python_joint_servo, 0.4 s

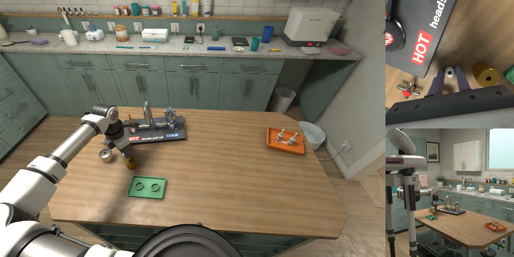R joints -77 83 93 97 97 87 -152, 707 251 865, 2 0 -100, -75 -67 -1, 28. Torso joints 666. Base. Head -4 46. Camera 251 -6 1459, 70 -5 -72, -8 -100 0
arm.servo_j([-1.348, 1.453, 1.615, 1.690, 1.698, 1.527, -2.648])
arm.gripper.move(0.028)
torso.move(0.666)
base.move(0.000, 0.000, 0.000)
head.move(-0.078, 0.798)

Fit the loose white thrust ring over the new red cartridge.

arm.servo_j([-1.348, 1.461, 1.607, 1.694, 1.689, 1.534, -2.649])
arm.gripper.move(0.018)
